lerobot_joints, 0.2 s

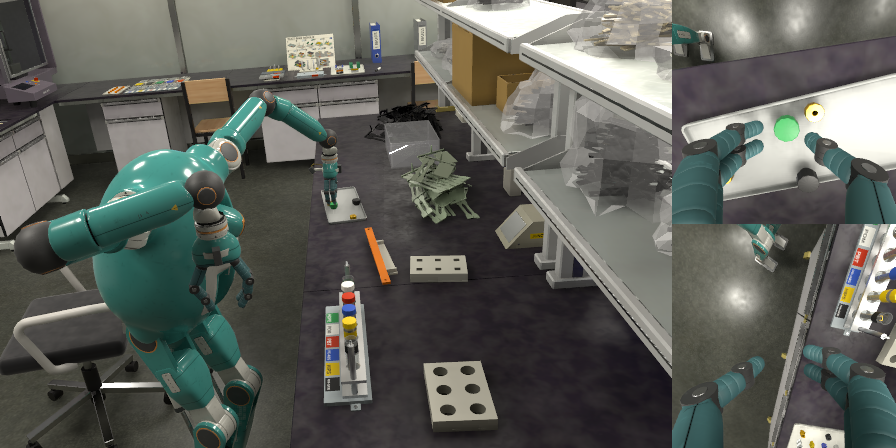R joints 81 104 -50 114 112 -100 3, 360 -398 1101, 0 0 -100, 85 53 0, 42, tips 0 -30 146, 12 29 146, -12 29 147. L joints 46 113 -89 76 -46 50 55, 218 723 851, 0 -1 -100, -11 99 -1, 44, tips 0 31 146, 12 -30 146, -12 -30 146. Torso joints 470. Base. Camera 901 -1269 1702, -29 86 -42, 95 29 -8
{"right_j1.pos": 81.0, "right_j2.pos": 104.1, "right_j3.pos": -49.8, "right_j4.pos": 113.6, "right_j5.pos": 111.7, "right_j6.pos": -99.6, "right_j7.pos": 2.7, "right_grip.pos": 33, "right_thumb_x.pos": 0.0, "right_thumb_y.pos": -30.2, "right_thumb_z.pos": 145.6, "right_index_x.pos": 11.5, "right_index_y.pos": 28.8, "right_index_z.pos": 146.1, "right_middle_x.pos": -11.5, "right_middle_y.pos": 29.4, "right_middle_z.pos": 146.7, "left_j1.pos": 45.7, "left_j2.pos": 112.6, "left_j3.pos": -88.8, "left_j4.pos": 76.5, "left_j5.pos": -45.6, "left_j6.pos": 49.8, "left_j7.pos": 55.0, "left_grip.pos": 35, "left_thumb_x.pos": 0.0, "left_thumb_y.pos": 31.2, "left_thumb_z.pos": 145.5, "left_index_x.pos": 11.5, "left_index_y.pos": -30.3, "left_index_z.pos": 146.5, "left_middle_x.pos": -11.5, "left_middle_y.pos": -30.1, "left_middle_z.pos": 146.4, "t1.pos": 469.9, "forward.pos": 0.0, "left.pos": 0.0, "turn_left.pos": 0.0}

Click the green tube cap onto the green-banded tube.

{"right_j1.pos": 81.0, "right_j2.pos": 104.1, "right_j3.pos": -49.8, "right_j4.pos": 113.6, "right_j5.pos": 111.7, "right_j6.pos": -99.6, "right_j7.pos": 2.7, "right_grip.pos": 33, "right_thumb_x.pos": 0.0, "right_thumb_y.pos": -29.4, "right_thumb_z.pos": 145.3, "right_index_x.pos": 11.5, "right_index_y.pos": 28.9, "right_index_z.pos": 146.1, "right_middle_x.pos": -11.5, "right_middle_y.pos": 29.3, "right_middle_z.pos": 146.8, "left_j1.pos": 45.4, "left_j2.pos": 112.1, "left_j3.pos": -89.0, "left_j4.pos": 75.7, "left_j5.pos": -45.3, "left_j6.pos": 49.4, "left_j7.pos": 54.8, "left_grip.pos": 35, "left_thumb_x.pos": 0.0, "left_thumb_y.pos": 30.8, "left_thumb_z.pos": 145.2, "left_index_x.pos": 11.5, "left_index_y.pos": -30.8, "left_index_z.pos": 146.5, "left_middle_x.pos": -11.5, "left_middle_y.pos": -30.9, "left_middle_z.pos": 146.4, "t1.pos": 469.9, "forward.pos": 0.0, "left.pos": 0.1, "turn_left.pos": 0.0}
